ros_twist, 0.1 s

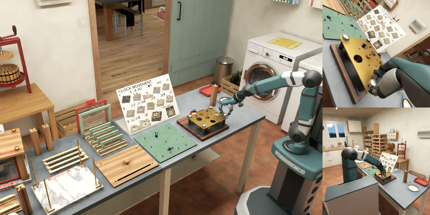R 262 -406 116, -3 -2 -100, 47 -88 0, 19, tips 15 29 124, 21 64 125, 4 63 126. Base. Camera 1505 780 1186, -45 -72 -53, -86 52 3

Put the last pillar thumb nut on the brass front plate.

twist: {linear: {x: -0.001, y: -0.002, z: -0.018}, angular: {x: 0.00, y: 0.00, z: 0.00}}
gripper: {position: 0.004}
thumb: {thumb_x: 0.000, thumb_y: 0.000, thumb_z: 0.000}
index: {index_x: 0.000, index_y: 0.000, index_z: 0.000}
middle: {middle_x: 0.000, middle_y: 0.000, middle_z: 0.000}
cmd_vel: {linear: {x: 0.000, y: 0.000}, angular: {z: 0.00}}
